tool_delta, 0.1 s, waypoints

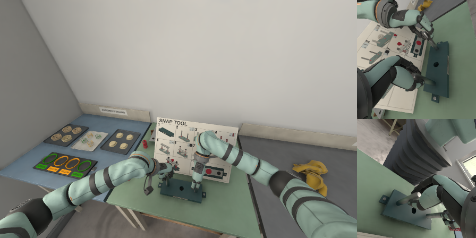R 89 553 251, 0 100 0, -45 0 -89, 12, tips 13 27 104, 18 51 105, 3 51 104. L -49 552 276, -1 100 0, -83 0 -55, 10, tips 13 -30 104, 17 -54 105, 3 -52 105. Base. Camera 1455, 1 61 79, 100 -1 0

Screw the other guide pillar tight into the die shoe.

R500500500499500529488t501511497i499494498m500499500 L499500500500500529490t500498499i500503499m500501500 B500500500
